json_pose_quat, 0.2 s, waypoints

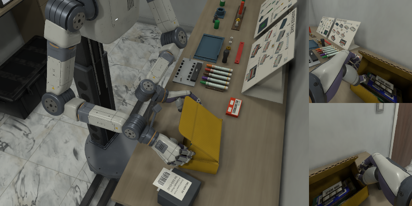R 546 -237 107, 57 53 -63, 79 -56 24, 2, tips 17 35 125, 22 56 127, 5 48 123, -12 46 120, -28 49 109. L 483 -56 110, 76 -12 -63, -34 -91 -24, 34, tips 16 -22 124, 19 -75 126, 4 -67 125, -13 -64 122, -29 -69 110. Base. Camera 720 -780 986, -34 58 -74, 86 51 0
{"right": {"position": [0.546, -0.237, 0.107], "rotation": [0.092, -0.776, -0.461, -0.420], "gripper": 0.002, "thumb": [0.017, 0.035, 0.125], "index": [0.022, 0.056, 0.127], "middle": [0.005, 0.048, 0.123], "ring": [-0.012, 0.046, 0.120], "little": [-0.028, 0.049, 0.109]}, "left": {"position": [0.483, -0.056, 0.110], "rotation": [0.034, -0.880, 0.209, -0.426], "gripper": 0.034, "thumb": [0.016, -0.022, 0.124], "index": [0.019, -0.075, 0.126], "middle": [0.004, -0.067, 0.125], "ring": [-0.013, -0.064, 0.122], "little": [-0.029, -0.069, 0.110]}, "base": [0.000, 0.000, 0.000]}

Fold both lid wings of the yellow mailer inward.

{"right": {"position": [0.546, -0.235, 0.103], "rotation": [0.096, -0.776, -0.466, -0.414], "gripper": 0.000, "thumb": [0.013, 0.048, 0.121], "index": [0.020, 0.042, 0.122], "ring": [-0.012, 0.046, 0.121]}, "left": {"position": [0.463, -0.056, 0.126], "rotation": [0.033, -0.880, 0.210, -0.425], "gripper": 0.064, "thumb": [0.016, -0.009, 0.124], "index": [0.021, -0.095, 0.121], "middle": [0.004, -0.083, 0.126], "ring": [-0.013, -0.085, 0.122], "little": [-0.028, -0.084, 0.109]}}
